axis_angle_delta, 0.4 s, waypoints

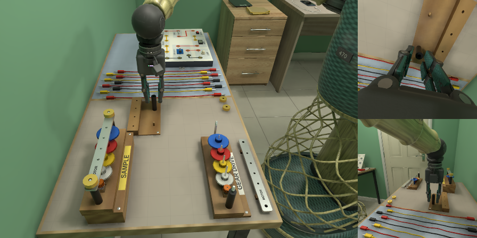R 781 -70 56, 0 1 -100, 99 -13 0, 29. Camera 817 577 499, -14 -75 -65, -98 18 1

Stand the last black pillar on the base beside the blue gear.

position: 0.0 0.0 -2.2; rotation: -0.11 -0.40 0.91 0.2
